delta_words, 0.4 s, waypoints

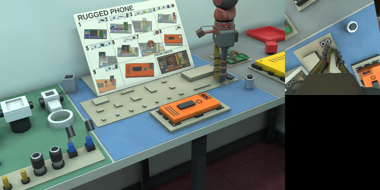R 255 516 1049, 1 100 0, 8 0 -100, 12. Camera 545, -3 48 87, 100 6 0

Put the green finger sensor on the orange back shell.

R left 18 up 25 near 30 tipaway 0 close 1
